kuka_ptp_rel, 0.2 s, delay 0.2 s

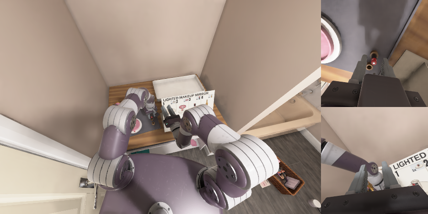R joints -30 15 85 82 -1 -98 -157, 440 31 329, 86 50 9, 50 -77 -39, 36. L joints -4 64 35 49 1 32 38, 527 153 66, 0 -1 -100, 56 -83 0, 36. Torso joints 887. Base. Camera 16 10 933, 57 7 -81, 13 -99 0

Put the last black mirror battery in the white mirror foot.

R: PTP_REL {A1 0.01, A2 0.03, A3 -0.03, A4 -0.04, A5 -0.01, A6 0.05, A7 0.00}
L: PTP_REL {A1 0.02, A2 0.05, A3 -0.03, A4 -0.03, A5 0.04, A6 0.08, A7 -0.06}
